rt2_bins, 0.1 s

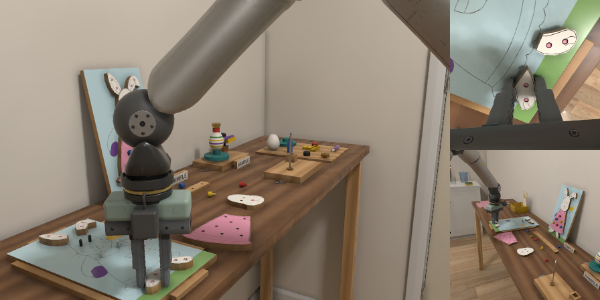R 513 240 825, -1 0 -100, -85 -53 0, 22. Camera 160 632 1129, 50 -84 -23, -86 -51 -1

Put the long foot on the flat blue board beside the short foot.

0 128 128 128 128 128 128 168
